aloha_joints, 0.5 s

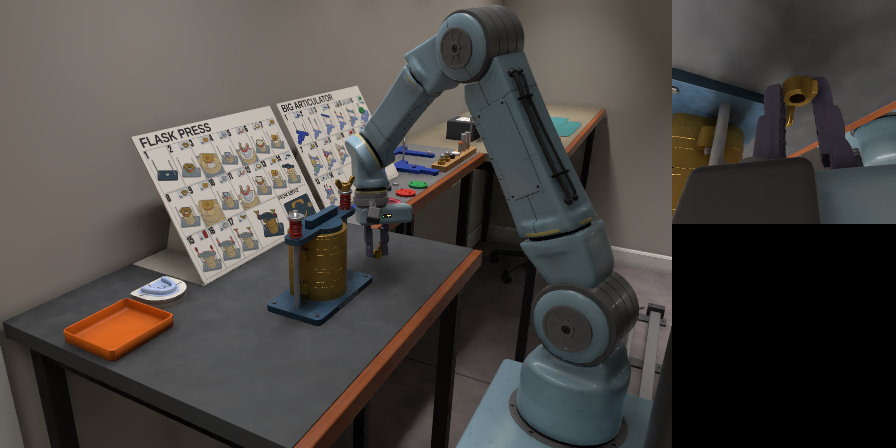R joints 13 25 -10 111 -7 63 0, 464 -140 41, -12 13 -98, -73 -68 0, 18. Torso joints 423. Camera 4 786 483, 47 -81 -35, -86 -51 0
[0.228, 0.438, -0.182, 1.942, -0.114, 1.101, 0.006, 0.25, 0.423]

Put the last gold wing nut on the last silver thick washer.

[0.199, 0.227, -0.148, 1.848, -0.345, 1.469, -0.209, 0.00, 0.423]
